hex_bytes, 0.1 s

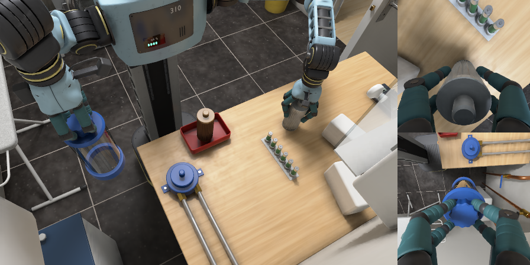R -222 436 285, 0 100 0, 41 0 -91, 23, tips 19 -19 130, 19 20 130, -19 22 130, -19 -20 130. L 330 757 534, -6 99 -14, -93 0 36, 39, tips 19 27 131, 19 -28 132, -19 -28 132, -19 28 132. Base. Camera 830, 0 86 52, 100 -1 0

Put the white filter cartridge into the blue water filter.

800800800800800800ED08008008008008008008008008008008008008048017F2800800800C8480080080080080080080080D7F58007DB7F5800800800
